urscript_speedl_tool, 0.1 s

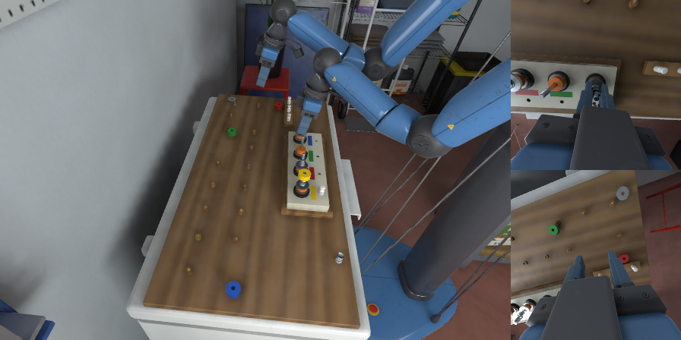R 36 478 962, -23 97 5, 21 0 98, 46. L 163 555 785, -16 99 3, 21 0 98, 16. Base. Camera 654, 2 69 73, 100 -2 0

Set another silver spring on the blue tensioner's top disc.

speedl(in_tool([0.000, 0.000, 0.000, 0.00, 0.00, 0.00]), a=5) # right
rq_move(131) # right
speedl(in_tool([0.000, 0.000, 0.000, 0.00, 0.00, 0.00]), a=5) # left
rq_move(179) # left
set_base([0.000, 0.000, 0.00])
